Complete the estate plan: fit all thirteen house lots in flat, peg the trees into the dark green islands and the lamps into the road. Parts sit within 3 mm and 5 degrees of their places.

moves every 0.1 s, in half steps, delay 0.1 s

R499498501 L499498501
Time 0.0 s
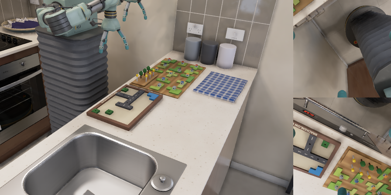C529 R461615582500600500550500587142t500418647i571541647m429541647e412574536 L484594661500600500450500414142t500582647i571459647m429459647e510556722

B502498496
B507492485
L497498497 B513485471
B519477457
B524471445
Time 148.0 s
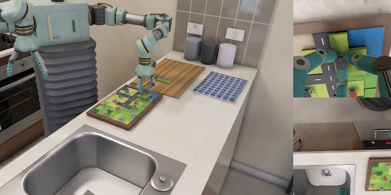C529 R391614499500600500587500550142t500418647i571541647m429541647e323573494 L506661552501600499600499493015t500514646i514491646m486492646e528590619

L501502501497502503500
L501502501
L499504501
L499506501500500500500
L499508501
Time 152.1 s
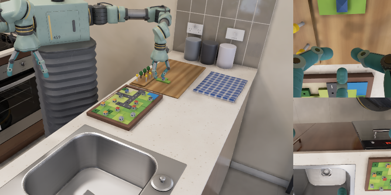C529 R391614499500600500587500550142t500418647i571541647m429541647e323574494 L526653587500600499600500500032t500524647i521488647m479488647e527587658

L531520564500496500500
L521522546
L513518529
L505510514501498499500
hold
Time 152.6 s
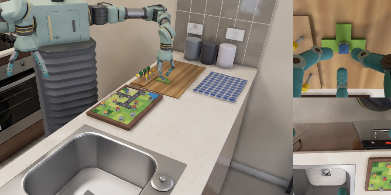C529 R391614499500600500587500550142t500418647i571541647m429541647e323574494 L533659601499600500600501503032t500524647i521488647m479488647e523588670

hold
hold
hold
hold
L496496498
hold
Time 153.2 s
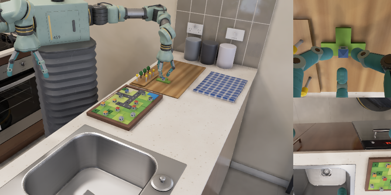C529 R391614499500600500587500550142t500418647i571541647m429541647e323574494 L534659601500600500600500503032t500524647i521488647m479488647e523588670

hold
hold
hold
L499506501
L500516503
L500524503
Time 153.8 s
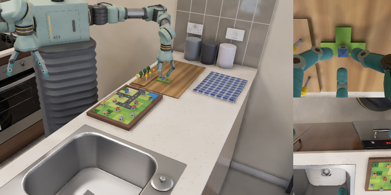C529 R391614499500600500587500550142t500418647i571541647m429541647e323574494 L534660601500600500600500503032t500524647i521488647m479488647e523588670

L500524503t500496500i496503500m504502500
L499520501t500495500i495503500
L499514501499502499500t500495500i495503500m505503500
Lt500495500i495503500m505503500
Lt500495500i496503500m505503500
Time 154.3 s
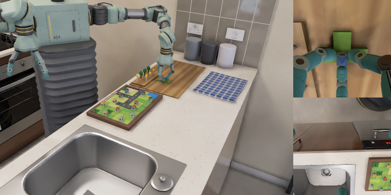C529 R391614499500600500587500550142t500418647i571541647m429541647e323574494 L534665601500600500600500503022t500519647i516491647m484490647e524589669

L499498501500500500500t500497499i495503498m504502498
Lt500495497i492505495m506504496
hold
L497496500m504502498
Lt500498499i497503498m502500499
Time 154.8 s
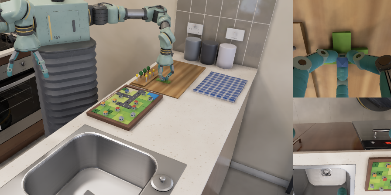C529 R391614499500600500587500550142t500418647i571541647m429541647e323574494 L534665601500600500600500503015t500516646i513492646m487493645e524589669

L496492501
L496480501t500497499
L494468500500504500500i497504498
L490462495500516500500
L482466489500532500500e505490490
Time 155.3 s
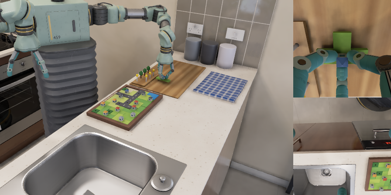C529 R391614499500600500587500550142t500418647i571541647m429541647e323574494 L533661601500600500600500499016t500517646i514492646m487493645e523589670

L473472482500552500500e509490483
L466476474500568500500m501501500e511492474
L460482471500580500500e511496471
L458484468499586501500e511498468
L455486468499586501500e511496468
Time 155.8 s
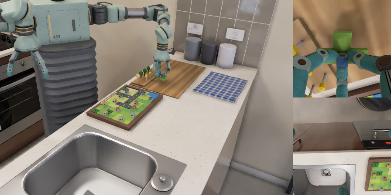C529 R391614499500600500587500550142t500418647i571541647m429541647e323573494 L527657595500600500587500451016t500517646i514492646m487493646e525587665

L455488468499588501500e513496464
L456490470499588499500e513494464
L456492470499588499500e513494461
L456494470497588500500t500496498i496505498m502501499e510494458
L455496468499588501500e511494455
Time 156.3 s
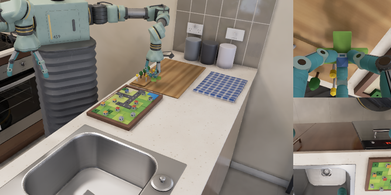C529 R391614499500600500587500550142t500418647i571541647m429541647e323573494 L517655588500600499537499407016t500517646i514492646m487493646e527586658

Re503500500 L456496470499586501500e511492452
L455496468499586499500i497504498m501501500
L458496468499588499500i496504498
L458496468497588500500i497504498
L456498470499588501500m501501499
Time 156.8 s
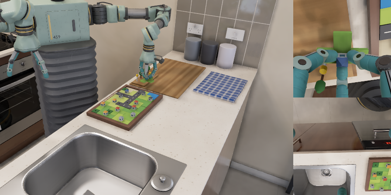C529 R391614499500600500587500550142t500418647i571541647m429541647e323573494 L509655582499600499478499403016t500517646i514492646m487493646e528585650

L456500470497588500500i496505497m502502498
L456502470499588499500t500496498i495505497
L456502470499586499500t500495498i495506497m503502499
L458504468499586499500t500496498i497504498m501500500
L459504470497584500500t500496499e498488442
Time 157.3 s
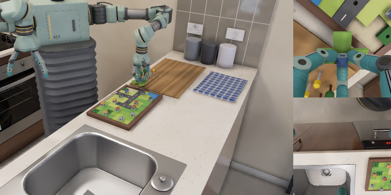C529 R391614499500600500587500550142t500418647i571541647m429541647e323573494 L499656574499600499418498443015t500517646i514492646m487493646e529583637

L462506473497578500500
L466508477497568500500m500501500
L470510482499558499500
L475510485500546500500
L482512489500534500500
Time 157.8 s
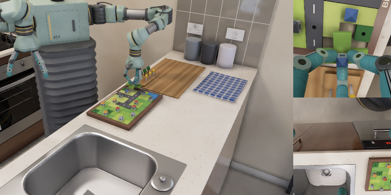C529 R391614499500600500587500550142t500418647i571541647m429541647e323573494 L491658569499600498400498490016t500517646i514492646m487493646e529581627

L489514494500522500500
L493512498
hold
hold
hold
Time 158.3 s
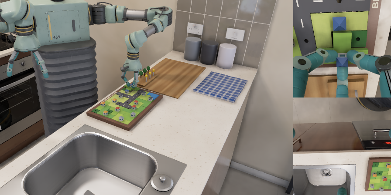C529 R391614499500600500587500550142t500418647i571541647m429541647e323573494 L490661568498600499400498500016t500517646i514492646m487493646e529582625

hold
hold
L501498501
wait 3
L500498503500496500500
L500498503501494499500
L500500503501494499500
